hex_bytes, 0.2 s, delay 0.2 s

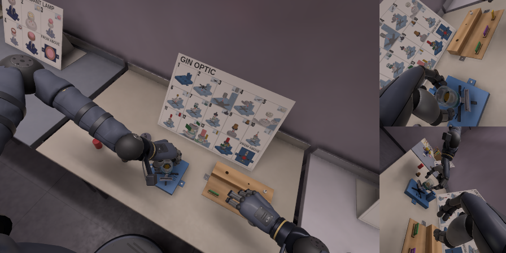R 218 615 145, -14 87 46, -74 -40 53, 24, tips 15 27 124, 24 66 126, 6 66 126, -10 40 66, -21 39 60. L -6 661 282, 0 100 -1, -87 0 -49, 48, tips 15 -15 124, 24 -78 125, 6 -78 125, -10 -40 66, -21 -39 59. Camera 1647, 10 82 57, 99 -12 0

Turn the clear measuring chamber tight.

800800800800800800C1A800800800800800800800800800800800800800800800800800800805801326802800800800800800800800800800800800800800800800
